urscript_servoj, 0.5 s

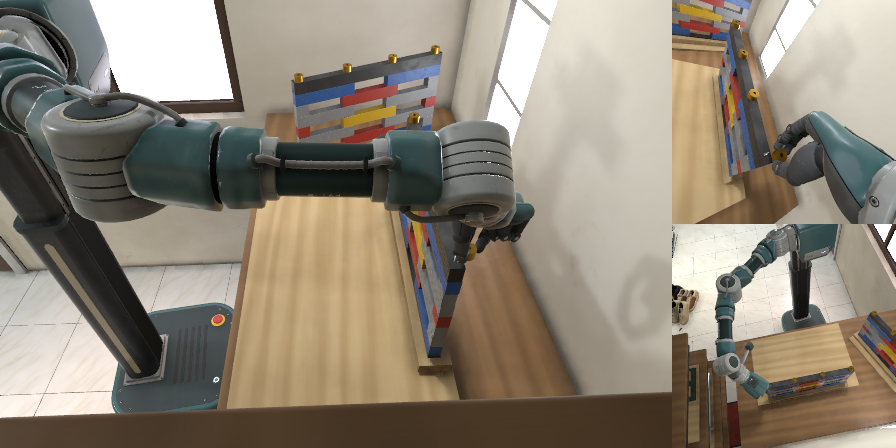R joints 100 56 -106 46 130 -66 -58, 650 -439 317, 0 0 -100, 77 64 0, 14, tips 15 30 124, 25 58 126, 6 59 125, -10 43 56, -22 42 51. Torso joints 768. Base. Camera 417 -797 743, 11 71 -70, 99 -17 -2
servoj([1.7509, 0.9735, -1.8549, 0.8065, 2.2715, -1.1501, -1.0080])
rq_move(218)
set_thumb([0.015, 0.030, 0.124])
set_index([0.025, 0.058, 0.126])
set_middle([0.006, 0.059, 0.125])
set_ring([-0.010, 0.043, 0.056])
set_little([-0.022, 0.042, 0.051])
set_torso([0.768])
set_base([0.000, 0.000, 0.0000])

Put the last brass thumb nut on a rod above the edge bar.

servoj([1.7367, 1.0108, -1.8405, 0.8724, 2.2875, -1.1342, -0.9817])
rq_move(255)
set_thumb([0.017, 0.044, 0.120])
set_index([0.023, 0.049, 0.123])
set_middle([0.006, 0.055, 0.123])
set_ring([-0.011, 0.043, 0.055])
set_base([0.000, 0.000, -0.0002])
